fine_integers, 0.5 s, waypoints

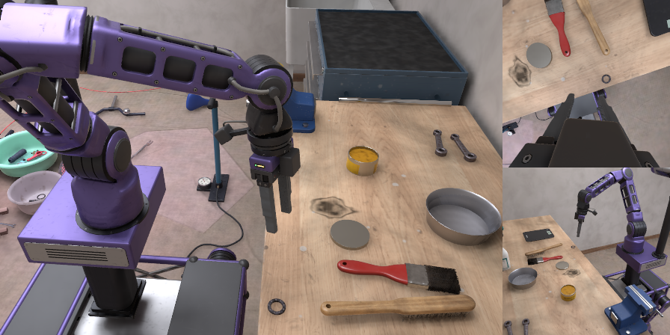R 387 -129 150, 13 -7 -99, -41 -91 1, 46. Camera 382 -663 649, -6 80 -60, 100 8 0
38713,-12894,14969,30252,-6548,2142,4600

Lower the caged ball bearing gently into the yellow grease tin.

39149,-20531,7647,29840,-7707,2587,4600
